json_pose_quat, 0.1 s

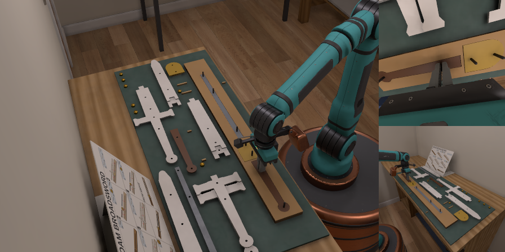R 494 293 42, 1 0 -100, 19 -98 0, 4. Base. Camera 812 1183 1167, -7 -71 -70, -99 15 -5
{"arm": {"position": [0.494, 0.293, 0.042], "rotation": [0.001, 0.996, 0.094, 0.004], "gripper": 0.004}, "base": [0.000, 0.000, 0.000]}

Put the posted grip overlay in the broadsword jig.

{"arm": {"rotation": [0.002, 0.996, 0.094, 0.004], "gripper": 0.023}}
